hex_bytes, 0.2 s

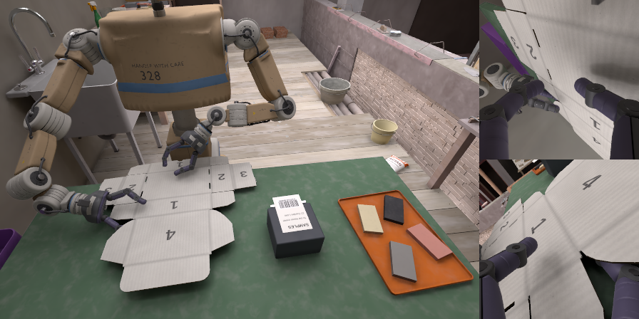R -325 576 435, 96 27 -1, -16 53 -83, 46, tips 0 -32 146, 0 31 147. L -262 565 613, -68 52 -51, 68 71 -18, 32, tips 0 25 146, 0 -24 147. Base. Camera 615, -3 66 75, 100 5 0

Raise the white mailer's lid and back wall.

8037FA7FD800800800A478008008008007FF7F376583598F79A6497F9BE7800800800800800800800800800
